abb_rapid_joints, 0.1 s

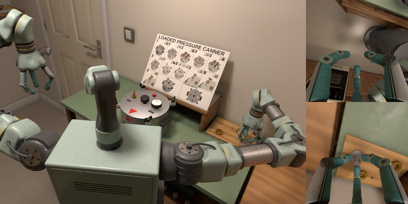R joints 81 79 -79 86 -129 113 102, 424 -563 43, 0 0 -100, 66 75 0, 28, tips 0 -23 146, 19 11 147, -19 11 147. L joints 154 65 -110 114 -112 150 -85, 302 351 329, 0 0 -100, 24 -97 0, 41, tips 0 29 146, 25 -14 146, -25 -14 146. Torso joints 313. Base. Camera -371 -131 771, 82 4 -57, 8 -100 4
T_ROB_R: MoveAbsJ [81.5,78.6,-78.6,86.3,-129.1,113.1,101.9], vmax, fine, tool0;
T_ROB_R: g_MoveTo 28.4;
T_ROB_R: Set_thumb [0.0,-23.0,146.2];
T_ROB_R: Set_index [18.6,10.9,146.6];
T_ROB_R: Set_middle [-19.0,11.2,146.5];
T_ROB_L: MoveAbsJ [153.6,64.6,-109.9,113.6,-111.9,150.4,-85.4], vmax, fine, tool0;
T_ROB_L: g_MoveTo 41.5;
T_ROB_L: Set_thumb [0.0,28.9,146.5];
T_ROB_L: Set_index [25.0,-14.0,146.1];
T_ROB_L: Set_middle [-24.7,-14.4,146.5];
Set_torso [313.2];
Set_base [0.0,0.0,0.0];

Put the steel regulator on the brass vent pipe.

T_ROB_R: MoveAbsJ [80.9,78.6,-78.6,86.3,-128.8,112.4,102.2], vmax, fine, tool0;
T_ROB_R: g_MoveTo 20.0;
T_ROB_R: Set_thumb [0.0,-19.0,146.2];
T_ROB_R: Set_index [14.6,7.8,146.6];
T_ROB_R: Set_middle [-15.0,8.2,146.5];
T_ROB_L: g_MoveTo 41.9;
T_ROB_L: Set_thumb [0.0,28.7,146.4];
T_ROB_L: Set_index [24.7,-14.7,145.9];
T_ROB_L: Set_middle [-24.7,-14.5,146.4];
